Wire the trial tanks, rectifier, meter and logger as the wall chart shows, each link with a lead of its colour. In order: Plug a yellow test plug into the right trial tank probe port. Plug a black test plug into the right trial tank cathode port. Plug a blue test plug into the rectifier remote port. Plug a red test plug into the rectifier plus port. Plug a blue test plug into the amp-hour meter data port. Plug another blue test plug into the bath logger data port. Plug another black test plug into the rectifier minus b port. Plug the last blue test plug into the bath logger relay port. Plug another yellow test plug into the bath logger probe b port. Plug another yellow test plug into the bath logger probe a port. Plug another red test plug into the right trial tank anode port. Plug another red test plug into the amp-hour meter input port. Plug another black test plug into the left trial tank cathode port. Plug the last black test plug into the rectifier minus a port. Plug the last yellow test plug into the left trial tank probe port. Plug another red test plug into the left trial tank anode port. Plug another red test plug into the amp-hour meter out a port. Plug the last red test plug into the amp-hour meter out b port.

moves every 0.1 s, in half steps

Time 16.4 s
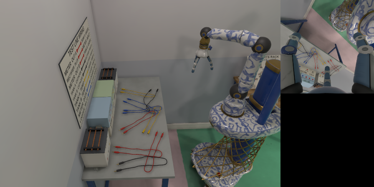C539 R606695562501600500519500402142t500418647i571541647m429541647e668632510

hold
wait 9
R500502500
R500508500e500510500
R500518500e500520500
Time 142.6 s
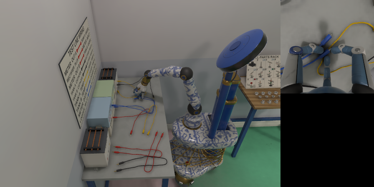C539 R491784592463593505465482592023t500480633i516510633m483509632e577699546

R500500500
Rt500504500i498498500m502499500
Rt500506500i496497500m504498500
Ri496497500m504498500
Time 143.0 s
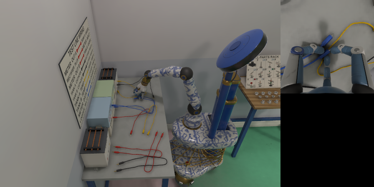C539 R491784592463593505466481592018t500484633i515509633m484509632e578699546

Rt500504500i495497500m504498500
Rt500504500i495497500m504498500
Rt500499500i495497500m500500499
Rt500501499i498499499m502499499
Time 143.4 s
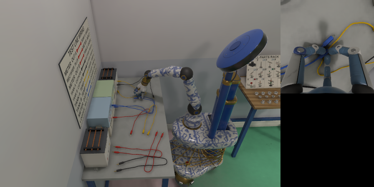C539 R491784592463593505466481592011t500486634i510506633m487508634e578699546

Rt500504497i496497497m505496497
Rt500507496i494497495m508495495
Rt500507496
Ri494496495m508494494
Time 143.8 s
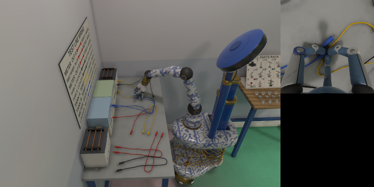C539 R491784592463593505466481592009t500486633i508505632m489509633e578699546

R500502500
hold
R500502500
R501500502t500508495i493497495m507493495
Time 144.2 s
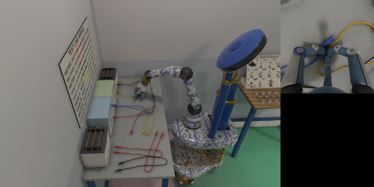C539 R491784592463593505466481592008t500486634i508504632m490509632e577699546

R496488506500504500500i493497495
R488478514500510500500
R477480526500516500500
R468490538500522500500
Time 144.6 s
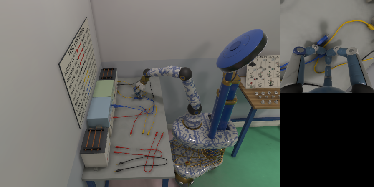C539 R488781595463593507472482594006t500486634i505503630m491509632e575700546

R463500541501526502500
R466506538501526502500
R476514529502520499500
R485520518502512499500t500506496i497498498m505494497
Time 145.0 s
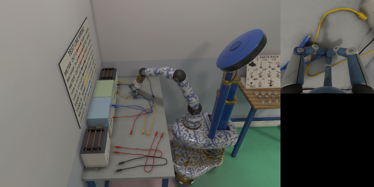C539 R481783604466593514490482598006t500486634i505503630m491509632e565704547

R492514509t500502499i499499500m502498499
Rt500499500i501500500m499500500
R500500500501500502500t500498500i502501500m498501500
Rt500497500i503502500m497501500
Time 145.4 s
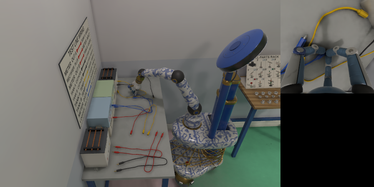C539 R480784605466593515492481598007t500485634i506503630m491509632e563705547

Rt500496499i507505501m495502500
Rt500495499i509506502m494501501
Rt500497499i508505502m495500501
hold
